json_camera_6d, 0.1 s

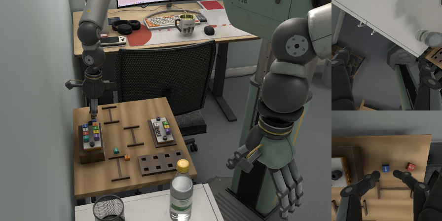R -277 5 1255, -14 81 57, -29 -58 76, 25, tips 0 -22 145, 23 102 130, 0 20 147, -23 102 129. L 195 152 689, -1 80 60, -65 -46 60, 126, tips 0 76 145, 23 -74 147, 0 -74 147, -23 -74 147. Camera 1629, 1 -80 -60
{"right": {"position": [-0.277, 0.005, 1.255], "rotation": [-0.948, 0.054, -0.315, -0.286, -0.580, 0.762], "gripper": 0.025, "thumb": [0.000, -0.022, 0.145], "index": [0.023, 0.102, 0.130], "middle": [0.000, 0.020, 0.147], "ring": [-0.023, 0.102, 0.129]}, "left": {"position": [0.195, 0.152, 0.689], "rotation": [-0.757, 0.391, -0.524, -0.654, -0.459, 0.601], "gripper": 0.126, "thumb": [0.000, 0.076, 0.145], "index": [0.023, -0.074, 0.147], "middle": [0.000, -0.074, 0.147], "ring": [-0.023, -0.074, 0.147]}}

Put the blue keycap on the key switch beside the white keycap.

{"right": {"position": [-0.277, 0.017, 1.263], "rotation": [-0.945, 0.057, -0.321, -0.295, -0.572, 0.765], "gripper": 0.025, "thumb": [0.000, -0.022, 0.145], "index": [0.023, 0.102, 0.129], "middle": [0.000, 0.021, 0.147], "ring": [-0.023, 0.102, 0.129]}, "left": {"position": [0.195, 0.151, 0.689], "rotation": [-0.756, 0.391, -0.524, -0.654, -0.460, 0.601], "gripper": 0.126, "thumb": [0.000, 0.076, 0.145], "index": [0.023, -0.074, 0.147], "middle": [0.000, -0.074, 0.147], "ring": [-0.023, -0.074, 0.147]}}
